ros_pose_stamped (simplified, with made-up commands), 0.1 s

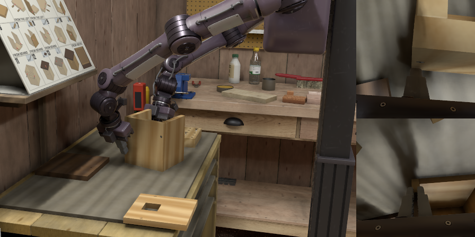R 526 -55 64, 13 43 -89, -96 29 0, 6. L 575 104 64, -15 -47 -87, -96 29 0, 0. Base. Camera 19 1569 595, 24 -94 -26, -97 -25 2
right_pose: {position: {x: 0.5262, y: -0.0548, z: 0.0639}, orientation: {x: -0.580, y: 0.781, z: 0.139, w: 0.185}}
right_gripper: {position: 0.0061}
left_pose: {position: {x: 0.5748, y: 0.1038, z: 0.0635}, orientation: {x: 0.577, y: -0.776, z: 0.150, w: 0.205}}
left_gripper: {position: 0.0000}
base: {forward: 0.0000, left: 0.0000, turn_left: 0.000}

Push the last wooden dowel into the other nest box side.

right_pose: {position: {x: 0.5291, y: -0.0443, z: 0.0629}, orientation: {x: -0.579, y: 0.779, z: 0.144, w: 0.194}}
right_gripper: {position: 0.0000}
left_pose: {position: {x: 0.5702, y: 0.0918, z: 0.0627}, orientation: {x: 0.571, y: -0.776, z: 0.156, w: 0.217}}
base: {forward: 0.0001, left: 0.0000, turn_left: 0.000}
